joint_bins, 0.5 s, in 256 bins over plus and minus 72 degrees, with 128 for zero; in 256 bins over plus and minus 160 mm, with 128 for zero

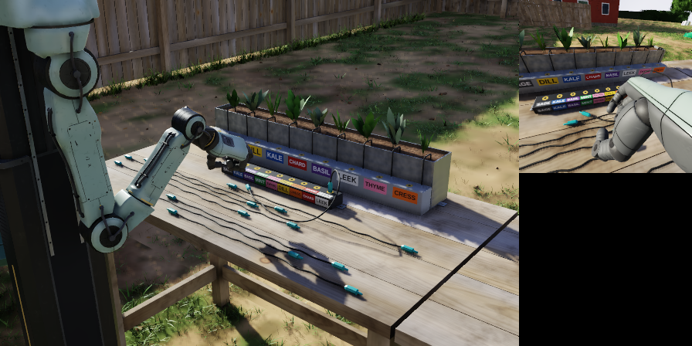R joints -78 -1 138 10 -91 36, 98 460 124, -43 28 -86, 55 84 0, 22, tips 22 27 129, 22 85 130, 8 52 89, -14 49 80. Torso joints 640. Base. Camera 1254 -639 760, -63 67 -38, 74 68 -3

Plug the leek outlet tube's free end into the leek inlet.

123 130 113 122 141 132 50 128 128 128 128 128 128 128 128 128 128 128 128 128 128 128 128
